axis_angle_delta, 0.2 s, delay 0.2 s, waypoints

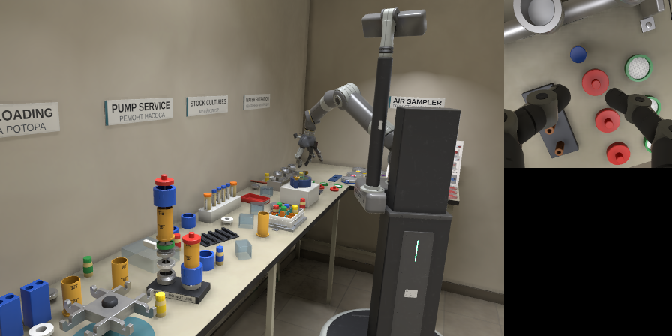R 683 364 139, 17 11 -98, 72 -69 4, 36, tips 0 -30 176, 30 125 157, 0 28 178, -30 125 157. Base. Camera -1536 546 595, 97 5 -22, 6 -100 3

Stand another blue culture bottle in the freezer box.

position: 0.7 2.4 -2.6; rotation: 0.08 -0.03 1.00 9.7; gripper: 3.6; thumb: 0.0 0.0 0.0; index: 0.0 0.0 0.0; middle: 0.0 0.0 0.0; ring: 0.0 0.1 -0.1
base: 0.0 0.0 0.0
